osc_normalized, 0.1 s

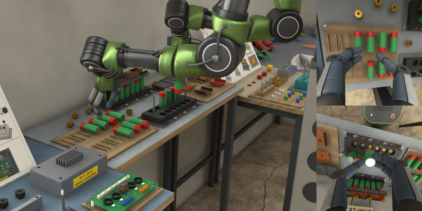R 385 -145 989, 0 -1 -100, -14 99 -1, 17, tips 0 -17 145, 12 15 146, -12 18 146. L 526 133 940, 29 -18 -94, -26 -96 10, 31, tips 0 24 146, 12 -23 146, -12 -24 147. Base. Camera -150 1258 1463, 37 -85 -37, -91 -41 2

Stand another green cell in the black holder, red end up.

[0.000, 0.002, -0.050, 0.000, 0.000, 0.000, 0.97, 0.000, 0.000, 0.000, 0.000, 0.000, 0.000, 0.000, 0.000, 0.000, 0.036, 0.034, -0.037, 0.057, 0.102, 0.021, 0.53, 0.000, 0.000, 0.000, 0.000, 0.000, 0.000, 0.000, 0.000, 0.000, 0.000, 0.000, 0.000]
